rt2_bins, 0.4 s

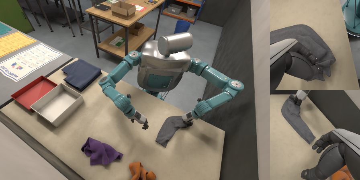R 601 -158 932, 0 0 -100, 32 95 0, 60, tips 15 9 125, 21 84 126, 4 84 125. L 493 223 836, -7 51 -85, -11 85 52, 0, tips 17 -42 123, 21 -56 126, 3 -50 123. Base. Camera 928 -207 1684, -62 0 -79, -9 99 7

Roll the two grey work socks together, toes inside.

0 128 128 128 128 128 128 95 128 128 128 128 128 128 128 128 128 129 120 134 176 135 129 255 128 128 128 128 128 128 128 128 128 128 128 128
